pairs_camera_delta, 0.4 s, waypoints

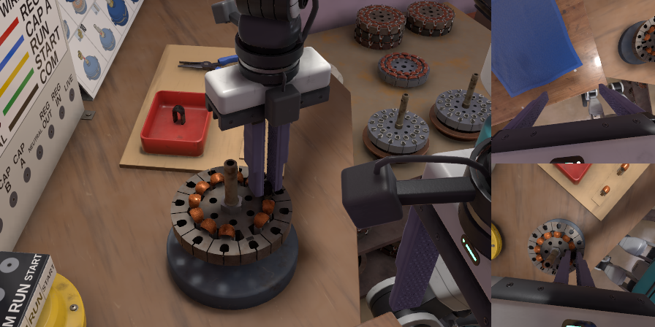R 24 22 709, 0 73 68, 91 -28 30, 14. L 144 154 411, 0 73 68, -19 -67 72, 128. Camera 1401, 0 -73 -68

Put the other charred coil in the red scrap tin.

R: position x=-3 y=-27 z=-18 rotation rx=+0.5 ry=-1.1 rz=-1.0 grip=-14 | L: position x=+0 y=+0 z=+0
